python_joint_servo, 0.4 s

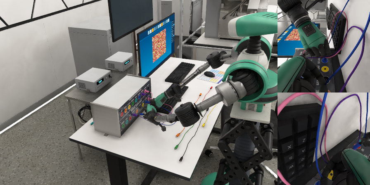R joints 63 31 -98 73 -4 -20 -14, 633 -101 60, 92 -21 -33, 5 90 -43, 0, tips 18 41 106, 19 51 108, 6 45 63, -10 43 56, -22 42 51. L joints 60 33 -97 64 27 21 -12, 606 58 68, 78 -25 -57, 10 95 -28, 0, tips 18 -40 107, 19 -52 108, 7 -45 63, -10 -43 56, -22 -42 51. Torso joints 373. Base. Camera -37 1357 1031, 41 -78 -48, -90 -43 -6
right.servo_j([1.092, 0.533, -1.716, 1.269, -0.063, -0.347, -0.241])
right.gripper.move(0.000)
right.move_thumb(0.018, 0.041, 0.106)
right.move_index(0.019, 0.051, 0.108)
right.move_middle(0.006, 0.045, 0.063)
right.move_ring(-0.010, 0.043, 0.056)
right.move_little(-0.022, 0.042, 0.051)
left.servo_j([1.050, 0.570, -1.686, 1.120, 0.464, 0.374, -0.218])
left.gripper.move(0.000)
left.move_thumb(0.018, -0.040, 0.107)
left.move_index(0.019, -0.052, 0.108)
left.move_middle(0.007, -0.045, 0.063)
left.move_ring(-0.010, -0.043, 0.056)
left.move_little(-0.022, -0.042, 0.051)
torso.move(0.373)
base.move(0.000, 0.000, 0.000)

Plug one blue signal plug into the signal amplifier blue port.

right.servo_j([1.111, 0.495, -1.728, 1.184, -0.033, -0.299, -0.249])
right.move_thumb(0.023, 0.068, 0.082)
right.move_index(0.026, 0.025, 0.084)
right.move_middle(0.006, 0.045, 0.064)
right.move_ring(-0.010, 0.043, 0.057)
right.move_little(-0.021, 0.041, 0.051)
left.servo_j([1.054, 0.559, -1.694, 1.100, 0.463, 0.383, -0.208])
left.move_thumb(0.018, -0.048, 0.102)
left.move_index(0.021, -0.043, 0.103)
left.move_little(-0.022, -0.041, 0.051)
